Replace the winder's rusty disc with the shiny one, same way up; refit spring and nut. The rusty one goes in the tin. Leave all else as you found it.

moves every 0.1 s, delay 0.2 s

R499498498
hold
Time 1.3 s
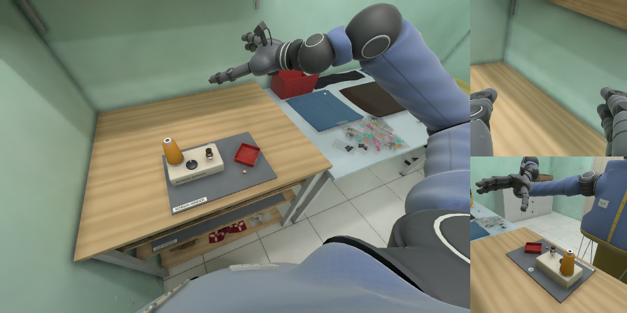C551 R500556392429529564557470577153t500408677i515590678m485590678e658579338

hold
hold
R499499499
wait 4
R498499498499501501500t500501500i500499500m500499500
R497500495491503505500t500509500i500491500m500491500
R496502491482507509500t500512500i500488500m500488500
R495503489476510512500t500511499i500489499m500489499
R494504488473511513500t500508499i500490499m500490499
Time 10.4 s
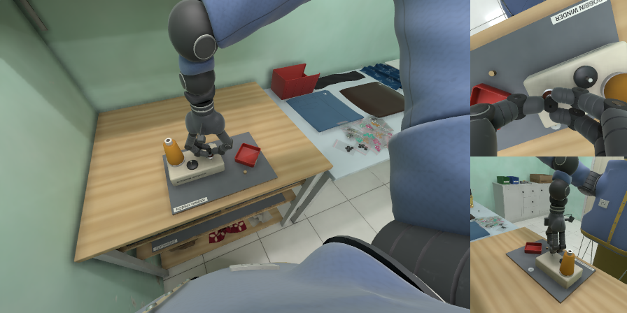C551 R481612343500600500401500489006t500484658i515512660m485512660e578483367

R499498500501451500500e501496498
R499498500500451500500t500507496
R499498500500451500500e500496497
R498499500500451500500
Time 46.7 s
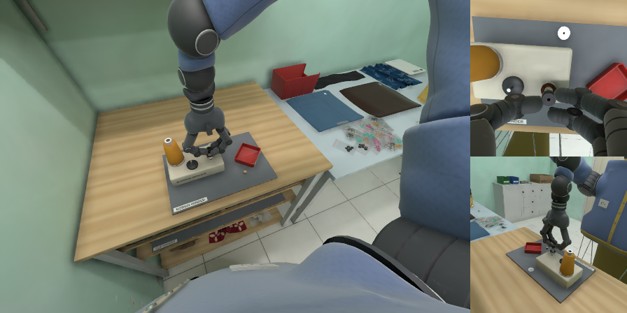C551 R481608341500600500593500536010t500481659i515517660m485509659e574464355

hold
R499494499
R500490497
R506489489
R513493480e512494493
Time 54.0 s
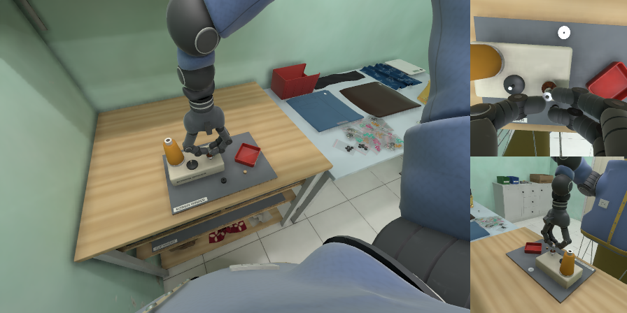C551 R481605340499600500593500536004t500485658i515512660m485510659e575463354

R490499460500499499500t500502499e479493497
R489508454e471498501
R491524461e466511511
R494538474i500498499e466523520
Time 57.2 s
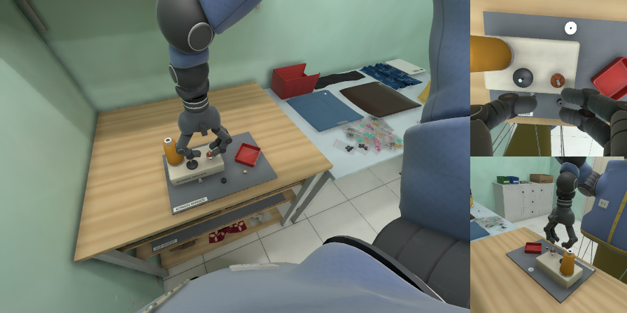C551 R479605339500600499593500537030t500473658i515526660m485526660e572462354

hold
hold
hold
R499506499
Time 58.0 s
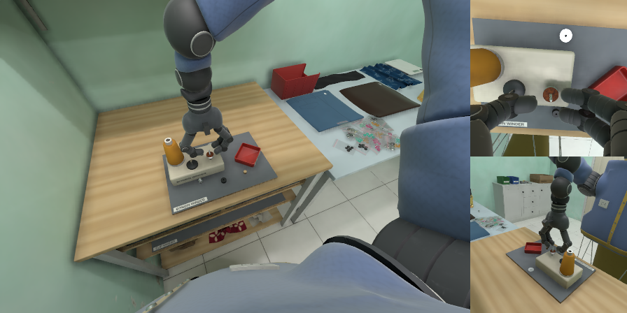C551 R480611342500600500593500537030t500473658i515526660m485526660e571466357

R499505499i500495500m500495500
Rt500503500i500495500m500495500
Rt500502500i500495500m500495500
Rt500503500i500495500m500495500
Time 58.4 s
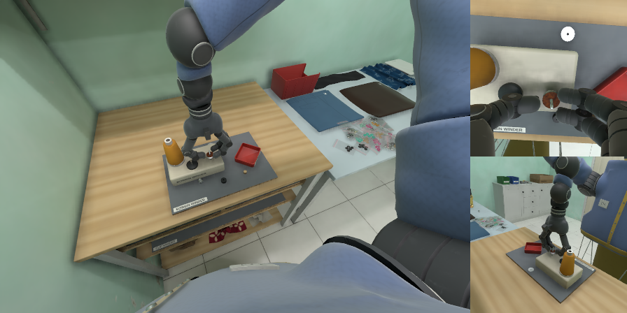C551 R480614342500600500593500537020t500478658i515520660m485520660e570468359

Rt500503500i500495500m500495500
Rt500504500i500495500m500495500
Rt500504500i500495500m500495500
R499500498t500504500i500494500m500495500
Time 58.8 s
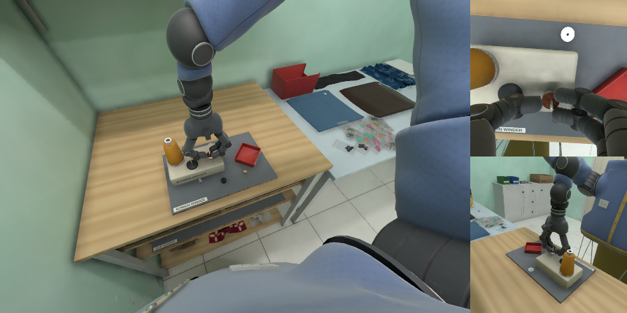C551 R480614342500600500593500537010t500482659i515515661m485514660e570468359

Rt500499500i500494499m500495500
Ri500493499m500494500
Rm500494499
R498500498t500501500i500496499m500498499
R498497498t500504499i500497498m500498498
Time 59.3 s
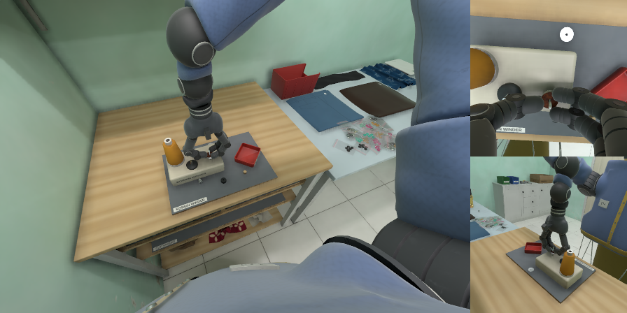C551 R480614342500600500593500537009t500481659i515513662m485511661e570468359

R498494498t500505498i500496497m500497497
R499489498e506494495
R499485498t500504498m500495498e507491493
R499482498m500495498e508491493
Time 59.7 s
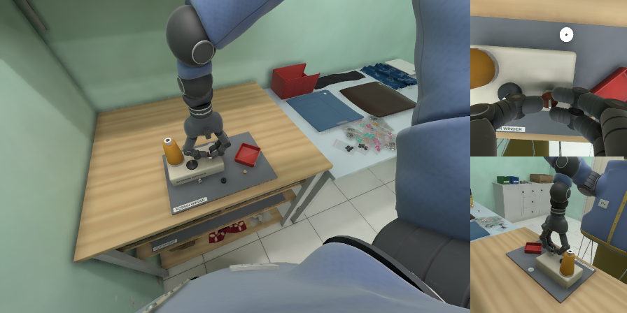C551 R480613342500600500593500537008t500482659i515514662m485512661e571467357

R501482499i500494497e510492493
R511486503e520495493
R524491507e532499494
R536496512e543504494
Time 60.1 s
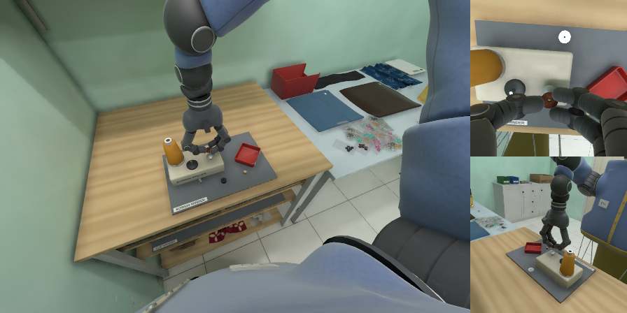C551 R482606343500600500593500537008t500482659i515514662m485511661e576463354

R544498515e550506492
R547501515e552509491
R546503515e550511491
R541514513e546527503
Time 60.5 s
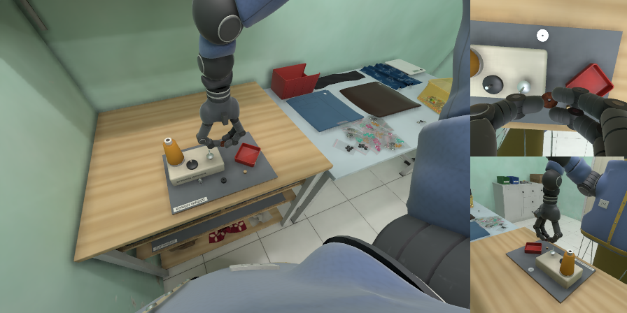C551 R499605349499600500593501537008t500482659i515514662m485511661e595465350

R534525511e539540513
R522532508
R510533504e509536519
R502528500e505537520
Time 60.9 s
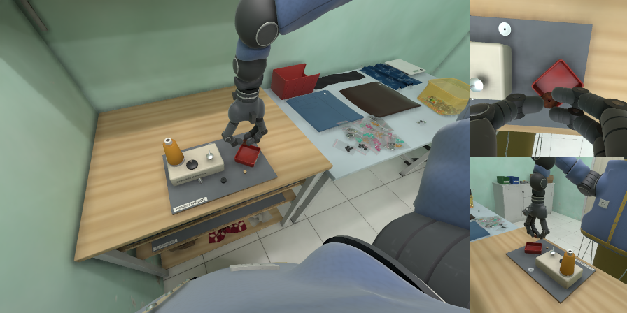C551 R513613354499600500593501537008t500482659i515514662m485511661e611478353

R500522499e504531516
R500511499e502515507
R499503498
hold
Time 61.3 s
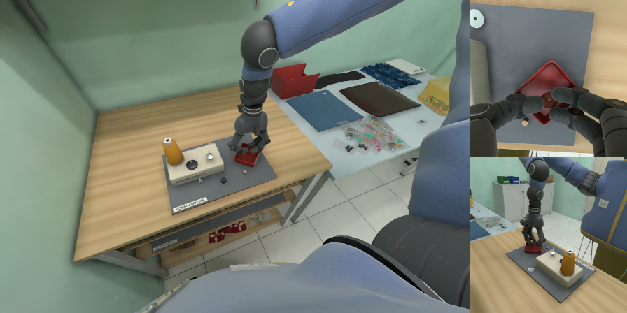C551 R515624354500600500593500537008t500482659i515514662m485511661e611489359

hold
R498502499
R497506499
R498506499
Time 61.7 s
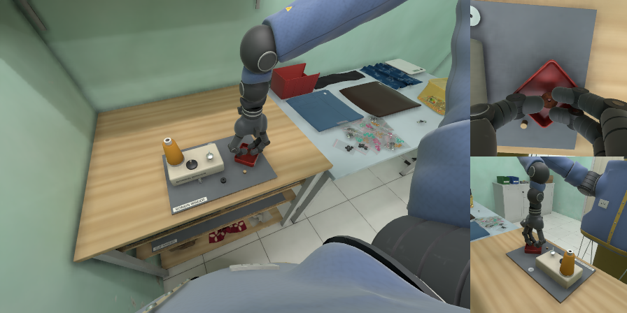C551 R515624354500600500593500537008t500482659i515514662m485511661e611489360

R499503499i500495497
R499501499t500502498i500498497m500499498
Rt500498499i500504498m500505499
Rt500495500i500508498m500510499
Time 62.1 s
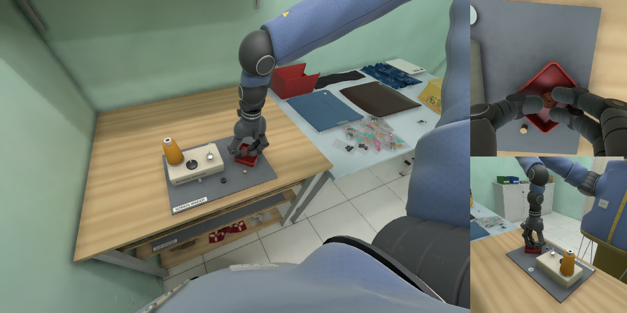C551 R514627354500600500593500537008t500482659i515514662m485511661e610490361

Ri500508499m500510499
Rt500496500i500505500m500507500
Rm500503500
hold
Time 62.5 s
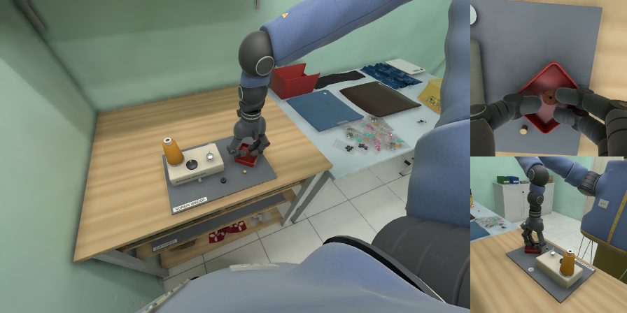C551 R514627354500600500593500537020t500478659i515521660m485520660e610490361

Rt500497500i500503500m500504500
R500496499t500496500i500504500m500506500
R500494498m500506501
R499492498m500503500
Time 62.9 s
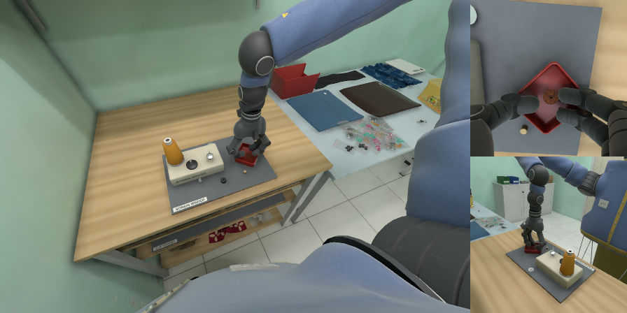C551 R514626354500600500593500537027t500475658i515524660m485524660e610490360

R498489499m500500501
R496483501m500499500
R491479503e499488495
R478482508e484488501
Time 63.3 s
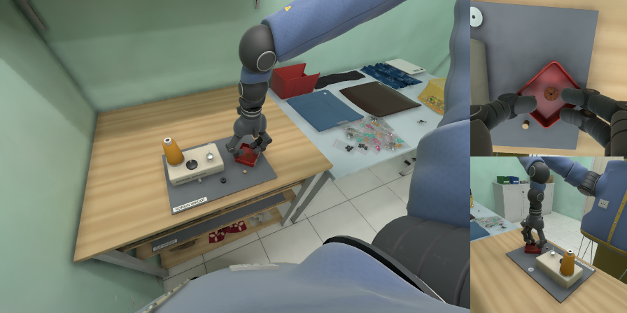C551 R514622354500600500593500537031t500473658i515525660m485527660e611488359

R464488513e468492509
R455495517e459497514
R452497518e457500515
R453499517e459502514
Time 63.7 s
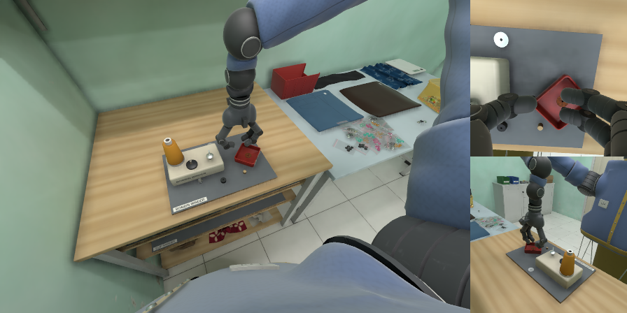C551 R501617360500600500593500537031t500473658i515525660m485526660e598483362

R455499517e460502512
R460503515e465505511
R467509512e471510511
R480516507e481513510
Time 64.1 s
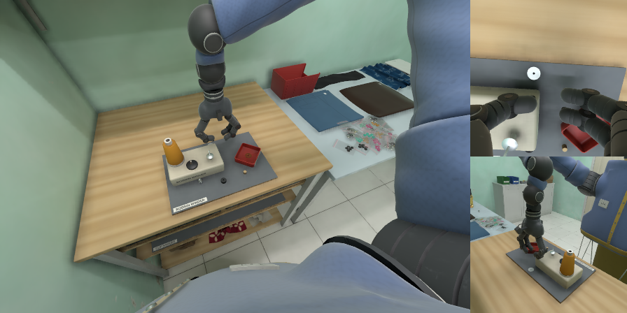C551 R481619368501600499593500537031t500473658i515525660m485526660e580484367

R491518503
R498511500
R499503499
hold
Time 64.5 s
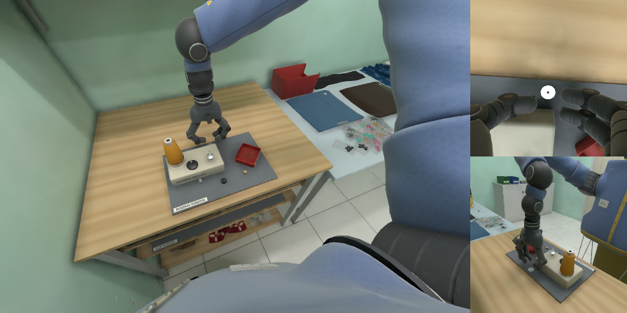C551 R477625369500600500593500537031t500473658i515525660m485526660e574488370

hold
R498506498
R498512497
R498515497500501500500
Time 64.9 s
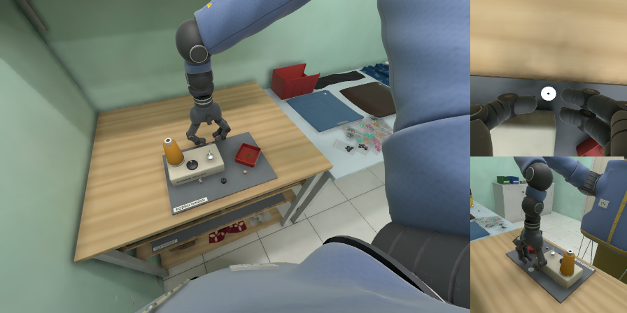C551 R477625369500600500593500537031t500473658i515525660m485526660e573489370

R499512498t500504500i500496500m500496500
R499508498t500505500i500495500m500495500
R499505498m500495500
Rt500503500i500495500m500495500
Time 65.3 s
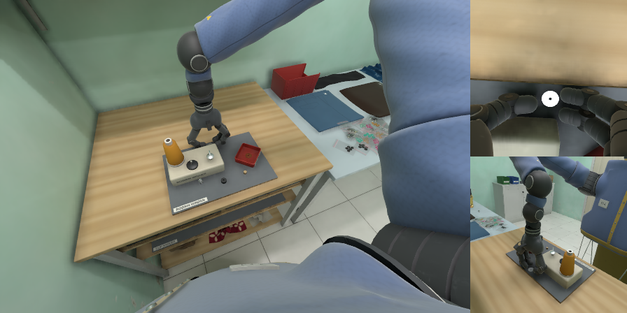C551 R476631369500600500593500536025t500476658i515523660m485523660e572492372

Rt500503500i500495500m500495500
Ri500495500m500495500
Rt500503500i500495500m500495500
Rt500504500i500495500m500495500
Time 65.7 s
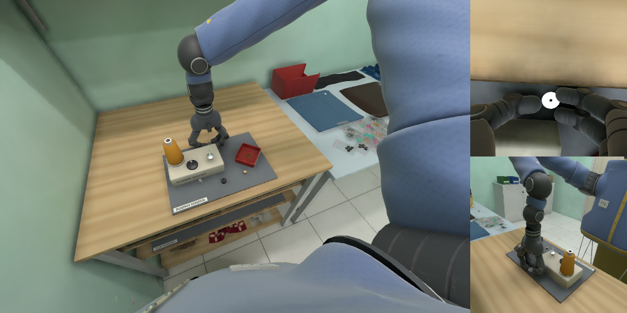C551 R476632369500600500593500536016t500479659i515517660m485518660e572493372

Rt500504500i500495500m500495500
Rt500499500i500495500m500495500
Ri500494500m500495500
Ri500494499m500494499
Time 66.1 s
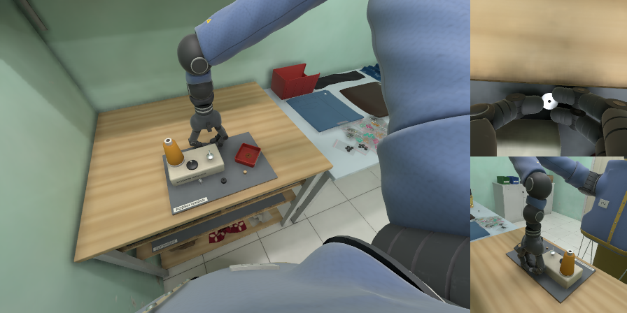C551 R476632369500600500593500536009t500481659i515512661m485512661e572493372

Rt500502499i500499499m500499499
Rt500505498i500499498m500499498
R499495499
R500489499t500504499
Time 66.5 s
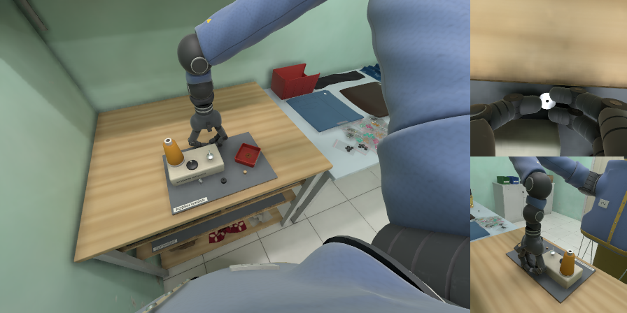C551 R476632369500600500593500536009t500480659i515511661m485511660e572493372

R500481499
R499473498e506485492
R499462498e508477487
R500456496e510474485
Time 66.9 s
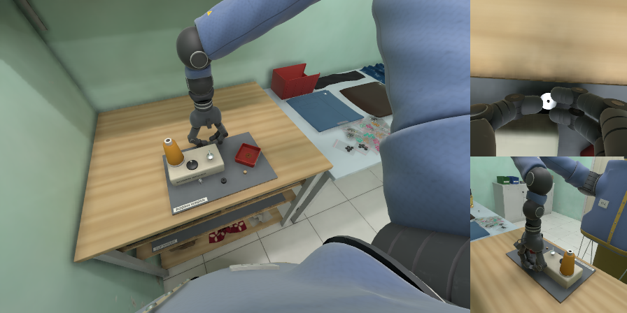C551 R476625369500600500593500536009t500481659i515512661m485512660e573488370

R501455488e511474485
R502460477e510476485
R504474464
R506488457
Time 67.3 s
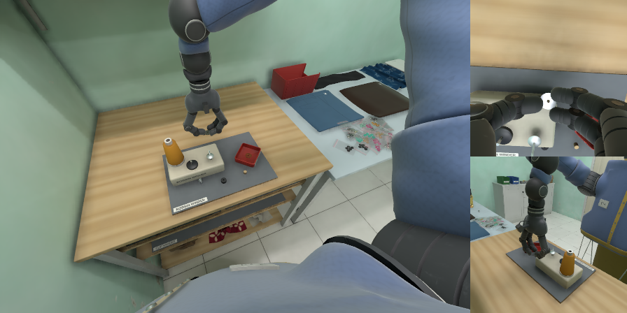C551 R477607364500600501593500536009t500481659i515512661m485512660e578477363

R506496457
R505500462e501497498
R503504471
R501506480
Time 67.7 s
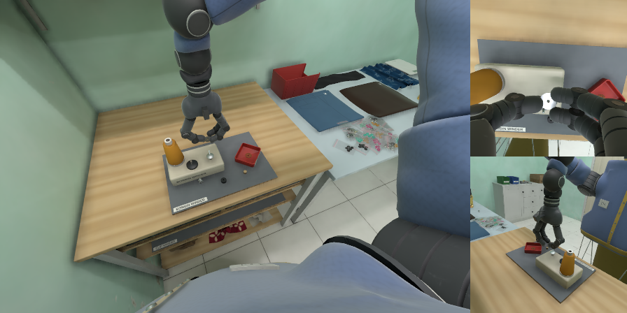C551 R480604346500600501593500536009t500481659i515512661m485512660e578473361

R500505490
R500502496
hold
hold
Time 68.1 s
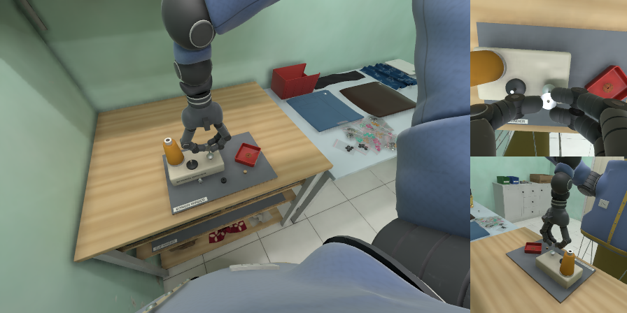C551 R480606342500600500593500536009t500481659i515512661m485512660e577474361

R499500500
R500502501
R500503500
R499502499
R499502499
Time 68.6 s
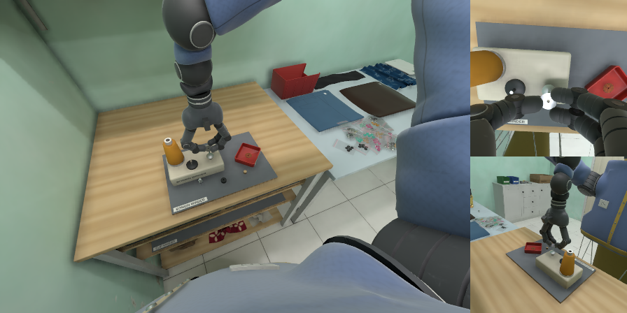C551 R480607343500600500593500536009t500481659i515512661m485512660e577475362

R499502499
R499503499
R499503499
R500502499
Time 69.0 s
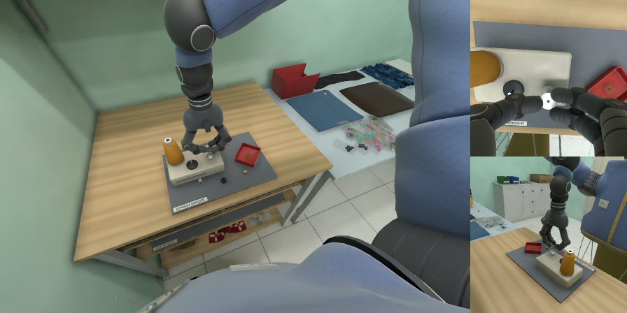C551 R480608343500600500593500536009t500481659i515512661m485512660e577476363

hold
hold
hold
R499503499
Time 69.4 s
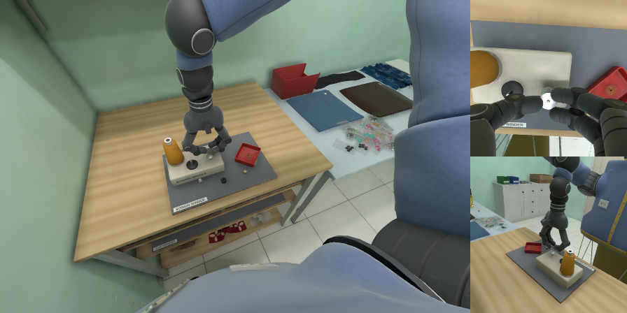C551 R480609343500600500593500536009t500481659i515512661m485512660e577476363

R499507499
R499509499
R499508499
R499506499
R500503499
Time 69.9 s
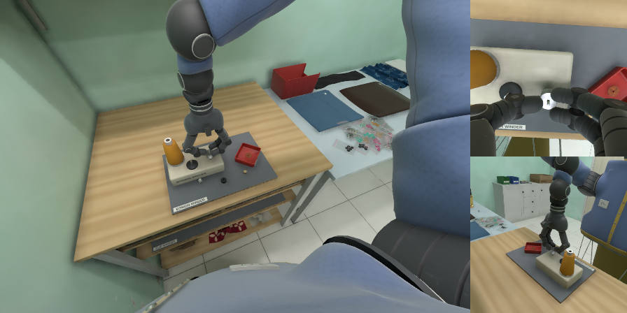C551 R480612343500600500593500536009t500481659i515512661m485512660e576479365

hold
hold
R499499498
hold
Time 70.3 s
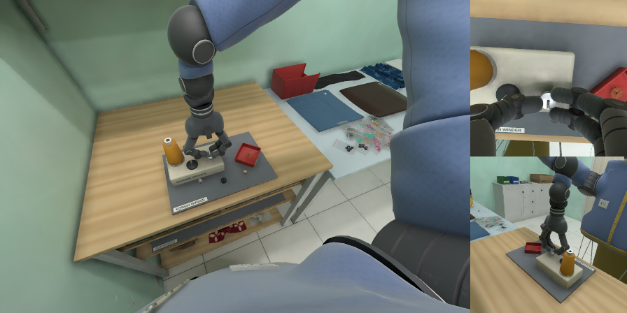C551 R480614343500600500593500536009t500481659i515512661m485512660e575479365

R499499499
hold
Rt500502499i500499499m500499499
Rt500499499i500504499m500504499
Rt500495501i500510500m500510500
Rt500493502i500511500m500511500
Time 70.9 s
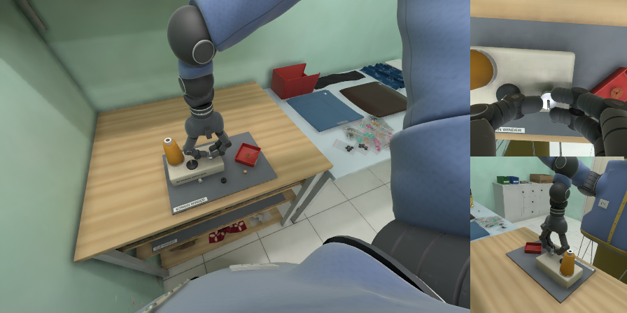C551 R480614343500600500593500536011t500481658i515514660m485514660e575479365

Rt500495500i500509500
hold
Rt500499499
hold
